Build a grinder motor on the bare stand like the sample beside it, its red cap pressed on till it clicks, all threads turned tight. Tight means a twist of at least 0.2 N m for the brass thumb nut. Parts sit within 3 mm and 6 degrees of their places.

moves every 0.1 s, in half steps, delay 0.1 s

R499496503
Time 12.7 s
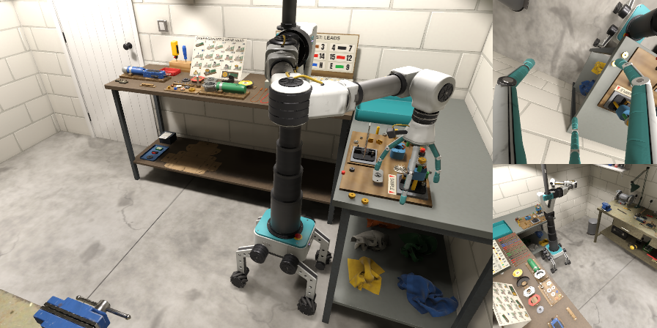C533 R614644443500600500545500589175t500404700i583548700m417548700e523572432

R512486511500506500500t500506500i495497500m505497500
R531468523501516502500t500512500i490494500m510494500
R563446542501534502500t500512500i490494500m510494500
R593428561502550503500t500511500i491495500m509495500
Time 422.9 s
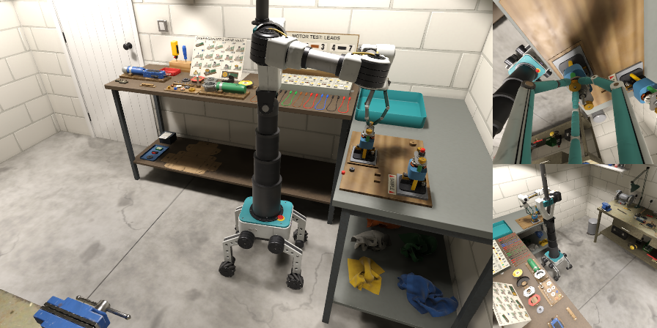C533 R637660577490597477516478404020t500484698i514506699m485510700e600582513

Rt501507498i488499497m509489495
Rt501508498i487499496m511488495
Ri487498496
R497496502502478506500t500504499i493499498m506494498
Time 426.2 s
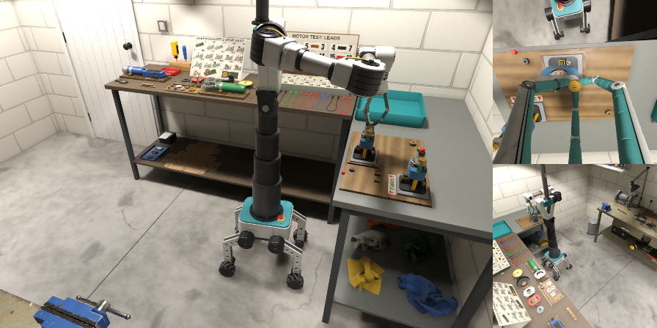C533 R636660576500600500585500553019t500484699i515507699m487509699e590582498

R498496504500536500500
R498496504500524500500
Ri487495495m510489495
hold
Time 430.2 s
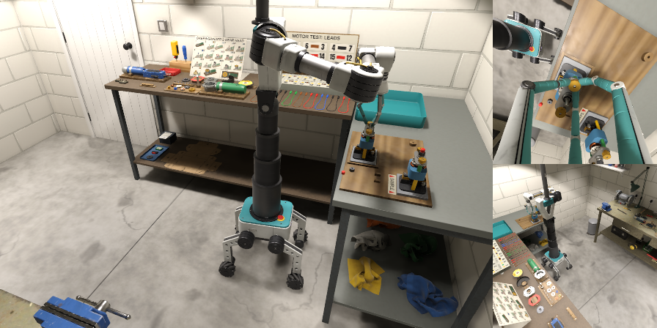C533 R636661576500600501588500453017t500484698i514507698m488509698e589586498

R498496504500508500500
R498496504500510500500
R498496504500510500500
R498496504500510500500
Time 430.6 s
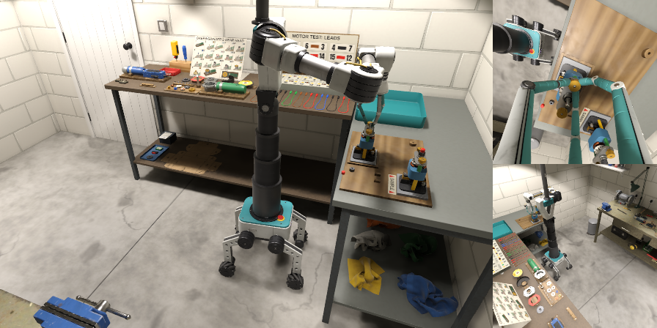C533 R636661576500600501586500449017t500484698i513507698m488509698e589587498

R498496504500510500500t500532487i460482479m533464476
hold
R498498504500500500500
hold
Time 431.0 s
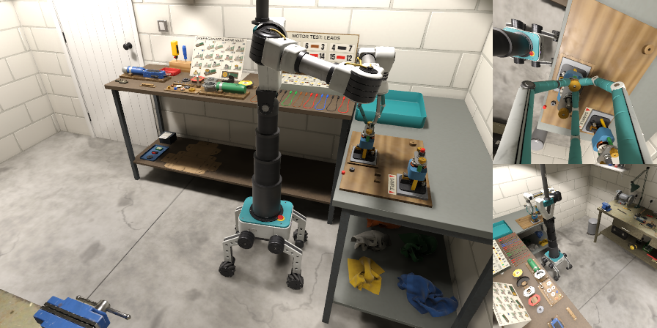C533 R636661576500600501584500446017t500484698i513508698m488508698e589587498

hold
hold
hold
R498496504498508501500
R498494504497514499500
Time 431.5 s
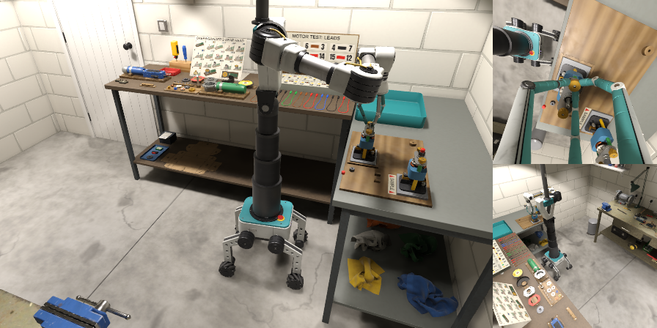C533 R636661576500600501585500447017t500484698i513509698m488508698e589587498

R496494505497514499500i462480480m533463476
hold
hold
hold
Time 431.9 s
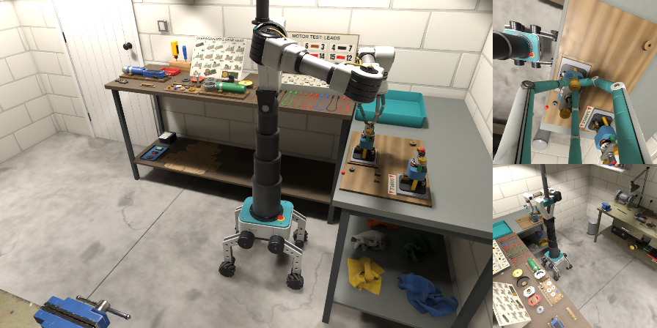C533 R636661576500600500582500442017t500484698i513508698m488509698e589587498

Rt500525491i471485486m529476483
R498494504t500508498i490495497m509490496
R498492504t500499500i501500500m499500500
R498488504t500499500i501500500
R498476504t500498500i501501500m498500500
R498464504t500498500i501501500m499500500
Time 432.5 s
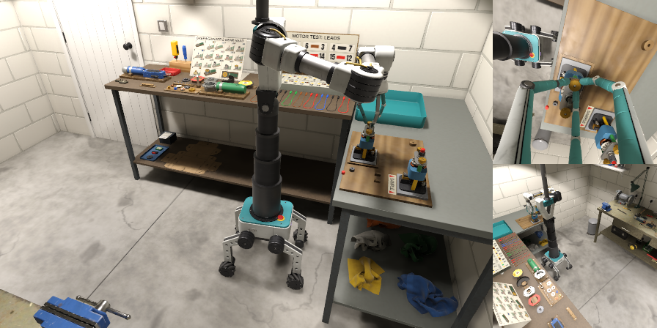C533 R636659576500600500581500442023t500482699i515510699m486511699e589586498

R499468503t500497499i502501499m498500499
Rt500498500i503502500m496501500
Rt500498500i503502500m496501500
Rt500498501i503501501m496501501
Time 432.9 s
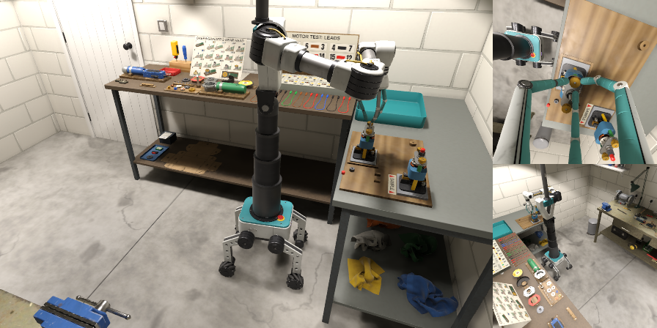C533 R636655576500600500581500442029t500479698i518511699m482511699e590584498

Rt500498501
hold
R494486499t500497500i503501500m497501500
R490464492t500497500
R475444469500498500500m498501500
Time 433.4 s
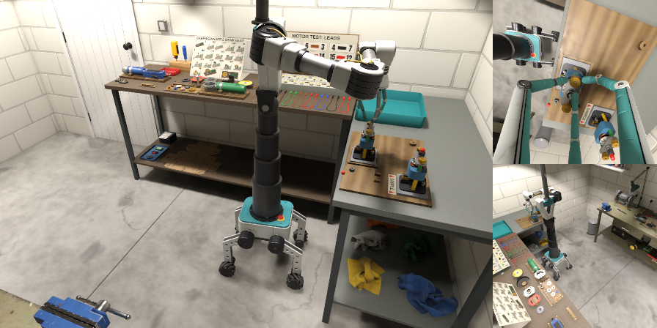C533 R636653576500600500581500442037t500475699i522512699m478512699e589583497

R449434433500496500500
R424464399
R409514378500494500500e377498396
R404570371
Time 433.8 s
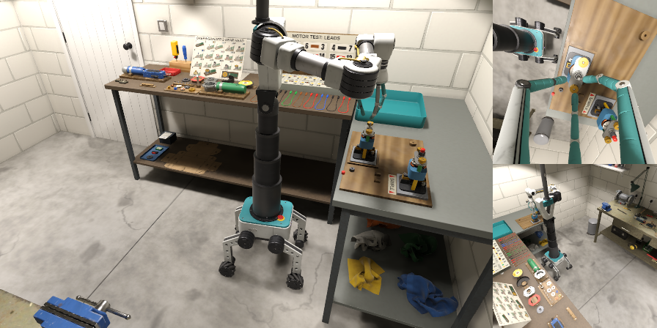C533 R626647561501600500582499443038t500474699i522513699m478513699e576580484

R407606372499494503500
R420622392499494503500
R442628426
R466630462
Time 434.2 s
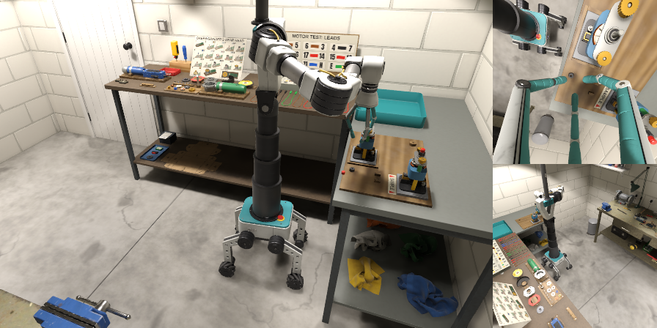C533 R612667541500600500584500446038t500474699i522513699m478513699e554587472

R487630487e475550502
R496620501
R499598503
R498568504
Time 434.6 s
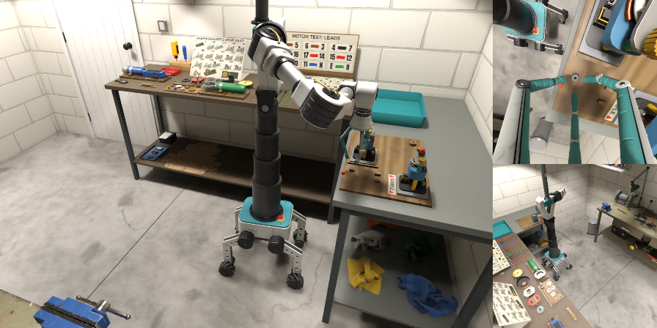C533 R610688540499600500584501447038t500474699i522513699m478513699e552596473

R498536501
hold
hold
hold
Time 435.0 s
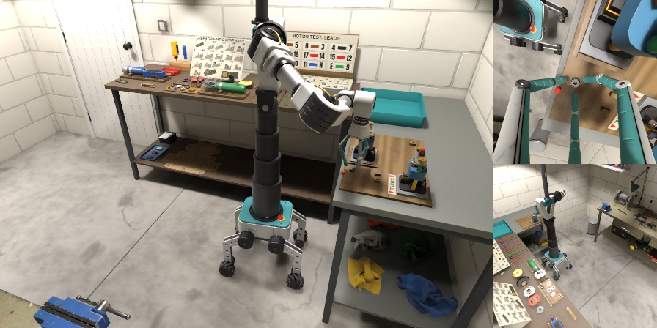C533 R610692539500600500584500446038t500474699i522513699m478513699e552598474

hold
hold
hold
R501496502
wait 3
R498512504t500502500i498499500m502499500
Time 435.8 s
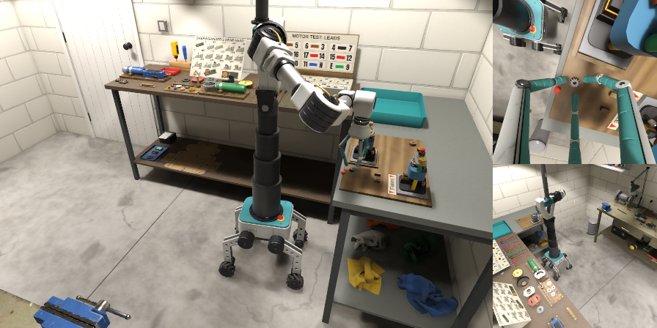C533 R611692539500600500584500446038t500474699i522513699m478513699e552598474

R498526504t500508500i493496500m507496500
R498526504t500511500i490494500m510494500
Rt500507500i495497500m505497500
Rt500504499i494497498m506497498
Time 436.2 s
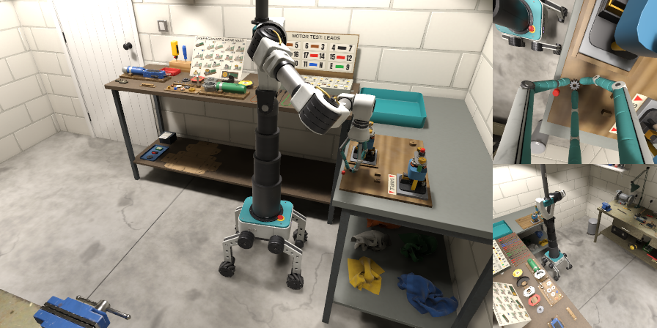C533 R611696539500600500584500446019t500484699i514508700m486508699e552600474

Rt500508497i489494496m510494496
Rt500510497i486492495m514492495
hold
Ri489494496
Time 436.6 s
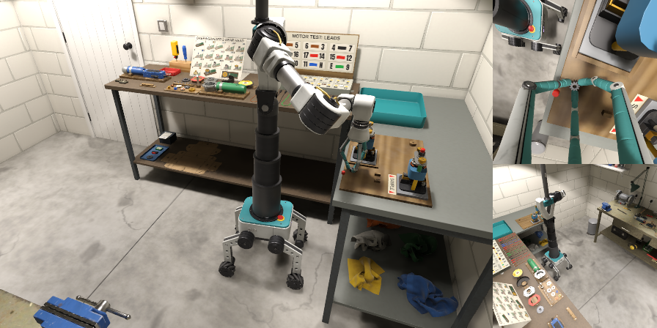C533 R611696540500600500584500446016t500486699i512507699m487507699e552600474

R497494502
R497480502
R498458501i488494496
R499428503
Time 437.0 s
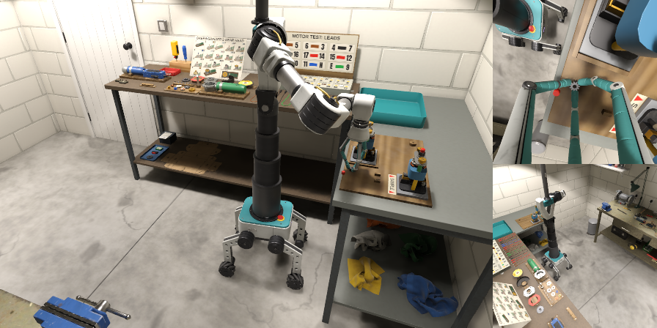C533 R610694539500600500584500446016t500486699i512507699m487507699e551599474

R499402503e492452481
R499386503e495444482
R502380506e499442484
R515378523500496500500e522446497
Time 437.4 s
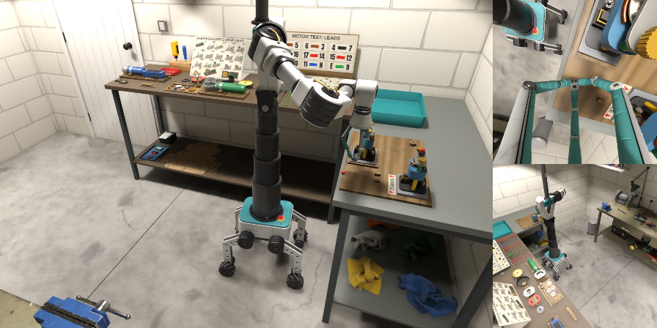C533 R611676540500600500584500446016t500486699i512507699m487507699e551591471

R534378545500492500500
R559380576500486500500
R576384598498484501500
R588402612498482501500
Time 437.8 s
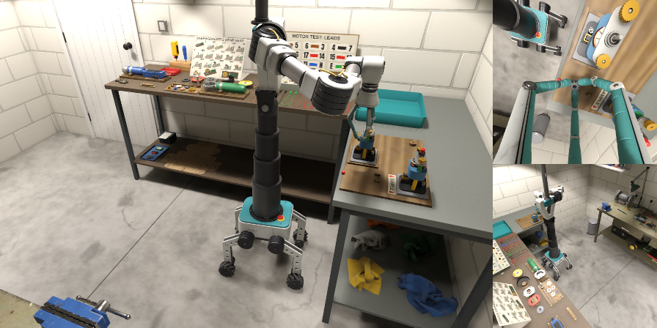C533 R619656549501600500588500452016t500486699i512507699m487507699e565583476

R585430612500482500500
R566474591500484500500
R545508561500488500500
R522520531
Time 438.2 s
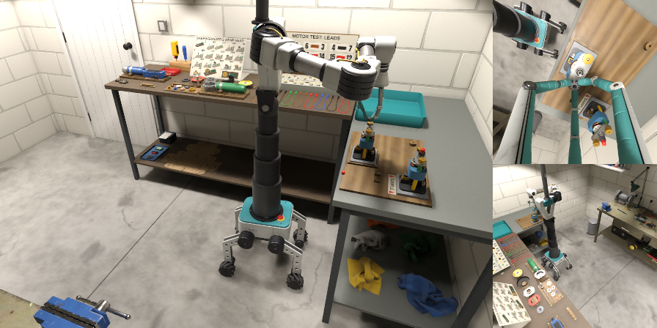C533 R631649566500600499592500461016t500486699i512507699m487507699e582581489

R508512512502498499500
hold
hold
hold
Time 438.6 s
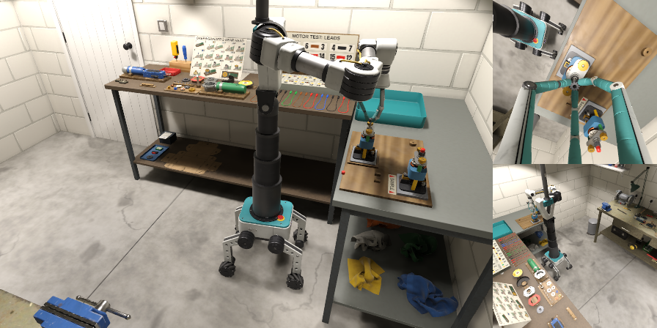C533 R632651567500600500592500461016t500486699i512507699m487507699e583582490

R498504504
R499508506
R499512506
R499510503e500498500
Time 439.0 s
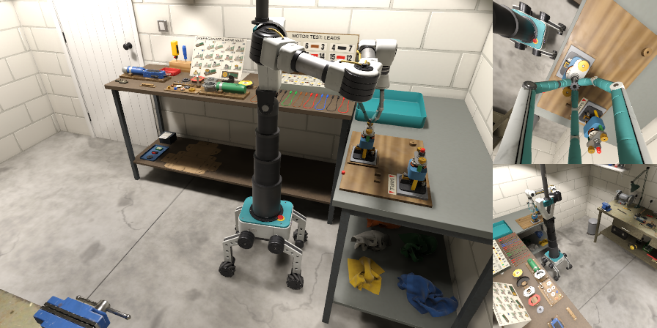C533 R632652567500600500592500461016t500486699i512507699m487507699e583583490

R499512503
R497510502
R497512502
R497510502i488495496m512492495
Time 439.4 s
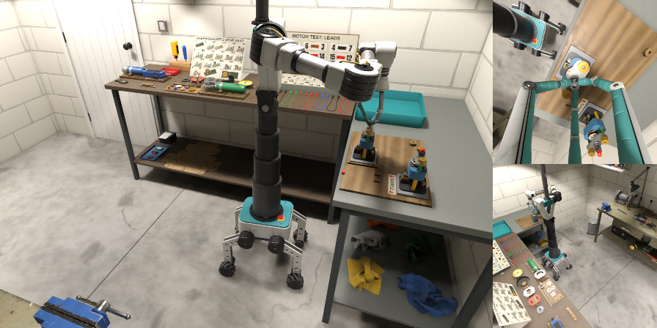C533 R632654567500600500592500461016t500486699i513507699m487507699e583583490

R499512503
R499512503
R499512503
R498510501
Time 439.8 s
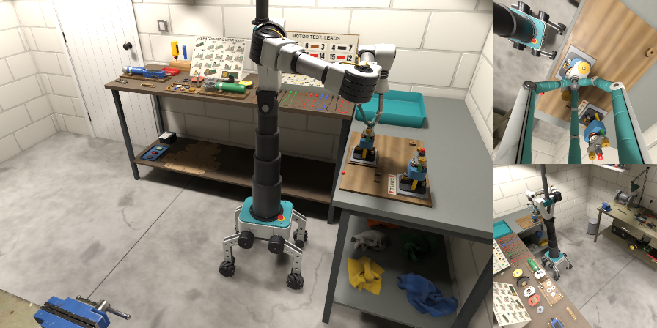C533 R633657567500600500592500461016t500486699i512507699m487507699e583584490

R498510501
R497510502
hold
R499498503
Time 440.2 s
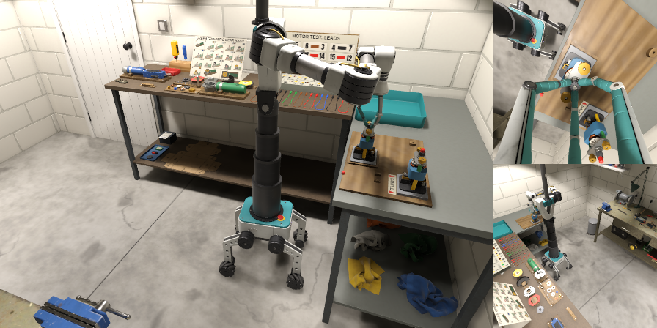C533 R632658567500600500592500461016t500486699i512507699m487507699e582585490

hold
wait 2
R497498502
hold
Rt500507497i490495496m511494496
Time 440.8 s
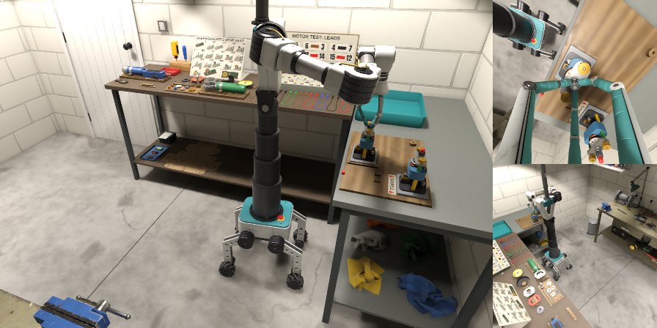C533 R632658567500600500592500461016t500486699i512507699m487507699e582585490

Rt500503499i496498499m505497499
R498496501t500499500i501500500m499500500
Ri501501500m499500500
R499494503t500498500i501501500m498501500
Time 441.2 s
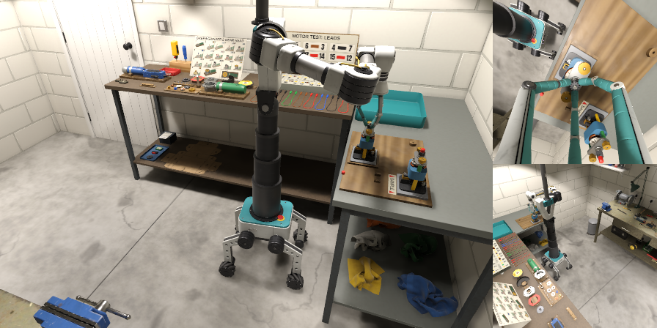C533 R632658567500600500592500461019t500484699i514508699m486508699e582585490

R497480502t500498500i501501500m498501500
R494460499t500496500i502502500m497502500
R474440479t500497500
R448430453i503502500m498501500
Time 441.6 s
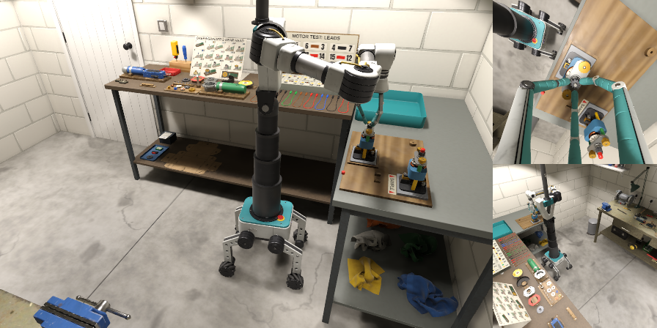C533 R632653566500600500592500461026t500480699i516510699m483510699e582582489

R416470423t500498500
R397526405t500498501m499501500
R386584395498498501500i501500500
R383612395
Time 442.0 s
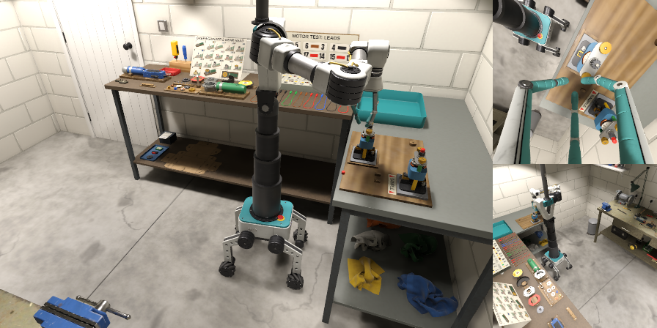C533 R617654551501600500592499462030t500478699i518511699m482510699e564583476

R393622405e352534441
R410626420e370530458
R440624448e415532479
R469624475
